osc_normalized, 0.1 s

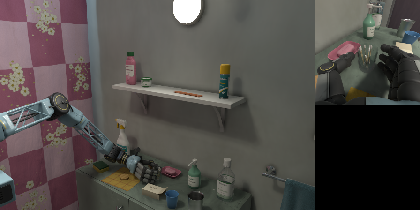R 924 -92 52, 37 -88 -29, -92 -39 -1, 70, tips 0 -49 176, 30 44 178, 0 44 178, -30 44 178. Camera -119 -974 805, 75 62 -25, 64 -77 -1

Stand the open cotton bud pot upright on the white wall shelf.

[0.000, 0.000, 0.000, 0.000, 0.000, 0.000, 0.34, 0.000, 0.021, 0.000, 0.000, -0.022, 0.000, 0.000, -0.022, 0.000, 0.000, -0.022, 0.000]
